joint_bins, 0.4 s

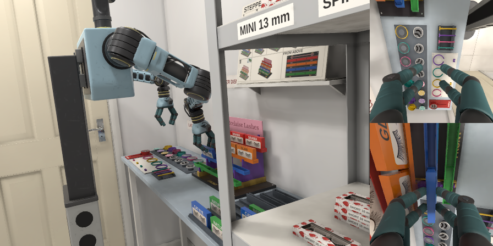R joints 62 3 -95 73 -130 73 78, 467 60 134, 24 1 -97, -97 0 -24, 13, tips 18 -15 131, 19 14 131, -19 14 131, -19 -15 131. L joints 75 78 -94 126 -104 77 -130, 368 295 244, 1 0 -100, -100 -1 -1, 32, tips 19 24 131, 19 -24 132, -19 -25 132, -19 24 131. Torso joints 901. Base. Camera -145 -1118 451, 39 91 -14, 91 -41 -9

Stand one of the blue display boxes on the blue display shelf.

135 141 128 161 130 142 142 50 128 125 128 128 132 128 128 133 128 128 125 128 128 128 128 128 128 128 128 72 128 128 128 128 128 128 128 128 128 128 128 128 128 128 128 128
